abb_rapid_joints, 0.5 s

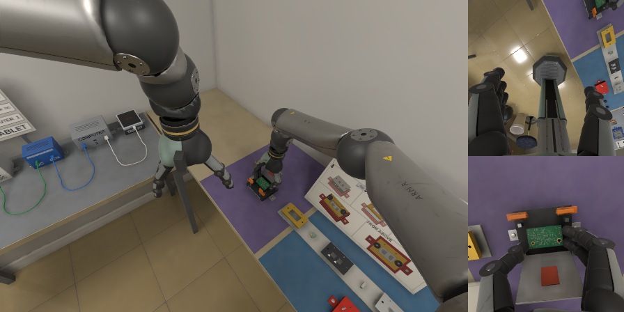R joints 80 8 -112 37 -65 20 90, 660 -132 894, -5 14 -99, 83 56 4, 56, tips 0 -38 145, 23 34 146, 0 35 147, -23 97 134. L joints 132 27 -106 124 -71 33 -82, 402 86 1225, 0 0 -100, 0 -100 0, 126, tips 0 76 145, 23 -74 147, 0 -74 147, -23 -74 147. Torso joints 858. Base. Camera 137 0 1585, 69 0 -72, 0 -100 0
T_ROB_R: MoveAbsJ [80.0,7.9,-111.6,37.5,-65.4,19.8,90.1], vmax, fine, tool0;
T_ROB_R: g_MoveTo 55.5;
T_ROB_R: Set_thumb [0.0,-37.8,144.6];
T_ROB_R: Set_index [23.0,34.1,146.0];
T_ROB_R: Set_middle [0.0,35.4,146.6];
T_ROB_R: Set_ring [-23.0,96.8,134.3];
T_ROB_L: MoveAbsJ [132.4,26.7,-106.5,124.4,-71.0,32.8,-82.2], vmax, fine, tool0;
T_ROB_L: g_MoveTo 126.1;
T_ROB_L: Set_thumb [0.0,75.7,144.9];
T_ROB_L: Set_index [23.0,-74.0,146.6];
T_ROB_L: Set_middle [0.0,-74.0,146.6];
T_ROB_L: Set_ring [-23.0,-74.0,146.6];
Set_torso [857.9];
Set_base [0.0,0.0,0.0];

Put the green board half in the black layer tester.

T_ROB_R: MoveAbsJ [79.8,7.8,-111.7,37.2,-65.1,19.8,89.9], vmax, fine, tool0;
T_ROB_R: g_MoveTo 51.6;
T_ROB_R: Set_thumb [0.0,-36.7,144.8];
T_ROB_R: Set_index [23.0,34.0,146.4];
T_ROB_R: Set_middle [0.0,34.0,146.4];
T_ROB_R: Set_ring [-23.0,97.9,133.6];
